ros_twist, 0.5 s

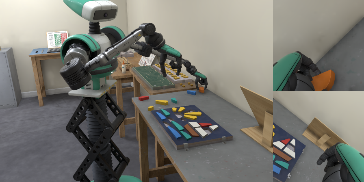R 477 -261 1219, 1 0 -100, 87 49 1, 27, tips 15 18 125, 15 76 126, 7 44 74, -10 40 66, -21 39 60. L 558 598 874, 3 0 -100, -94 -33 -3, 21, tips 15 -22 124, 15 -72 126, 7 -44 72, -10 -40 65, -21 -39 58. Base. Camera 665 -1371 1522, -28 90 -32, 96 28 -5

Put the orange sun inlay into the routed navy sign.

right_twist: {linear: {x: 0.000, y: 0.001, z: 0.000}, angular: {x: 0.00, y: 0.00, z: 0.00}}
right_gripper: {position: 0.027}
right_thumb: {thumb_x: 0.000, thumb_y: 0.000, thumb_z: 0.000}
right_index: {index_x: 0.000, index_y: 0.000, index_z: 0.000}
right_middle: {middle_x: 0.000, middle_y: 0.000, middle_z: 0.000}
right_ring: {ring_x: 0.000, ring_y: 0.000, ring_z: 0.000}
right_little: {little_x: 0.000, little_y: 0.000, little_z: 0.000}
left_twist: {linear: {x: -0.029, y: -0.147, z: 0.082}, angular: {x: 0.01, y: 0.00, z: -0.82}}
left_gripper: {position: 0.006}
left_thumb: {thumb_x: 0.002, thumb_y: -0.003, thumb_z: -0.001}
left_index: {index_x: 0.000, index_y: 0.000, index_z: 0.000}
left_middle: {middle_x: 0.000, middle_y: 0.000, middle_z: -0.005}
left_ring: {ring_x: 0.000, ring_y: -0.002, ring_z: -0.006}
left_little: {little_x: 0.000, little_y: -0.003, little_z: -0.005}
cmd_vel: {linear: {x: 0.000, y: 0.000}, angular: {z: 0.000}}
